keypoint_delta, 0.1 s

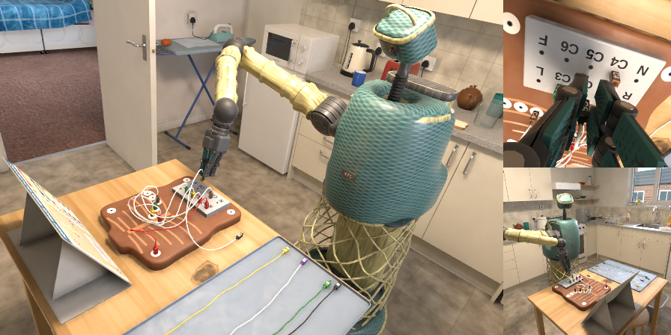R -74 698 1105, -19 96 -22, 74 -1 -68, 11. Base. Camera 846, 6 51 86, 99 -12 0

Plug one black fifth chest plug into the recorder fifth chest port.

R502509503508500492491500507 B500500500
